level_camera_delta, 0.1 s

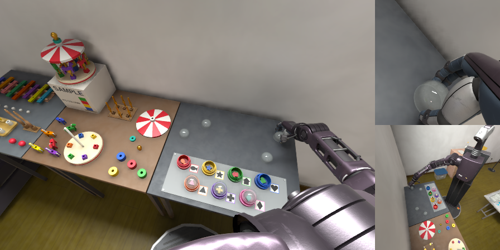R 399 655 408, 0 100 1, 6 -1 100, 37, tips 13 15 104, 20 65 105, 5 64 105, -8 33 49, -18 33 44. Base. Head -20 54. Camera 680, 0 81 58, 100 0 0

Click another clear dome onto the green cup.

R492469493500484500485t502534488i498481495m499482494r500501499l500501499 B500500500 E501500
